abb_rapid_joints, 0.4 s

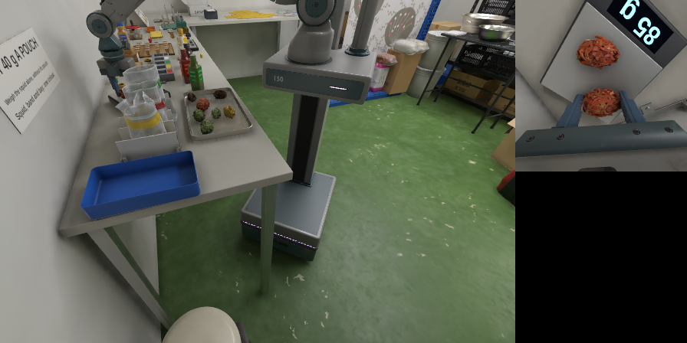R joints 76 68 23 60 -27 56 -74, 346 -605 872, 0 0 -100, -40 92 0, 56. Torso joints 603. Base. Camera 938 191 1236, -69 -30 -66, -40 92 0
MoveAbsJ [75.5,68.5,23.3,59.6,-26.5,56.5,-74.5], vmax, fine, tool0;
g_MoveTo 56.3;
Set_torso [602.6];
Set_base [0.0,0.0,0.0];

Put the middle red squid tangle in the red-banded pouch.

MoveAbsJ [75.6,64.1,24.0,61.5,-25.5,59.1,-74.6], vmax, fine, tool0;
g_MoveTo 54.9;
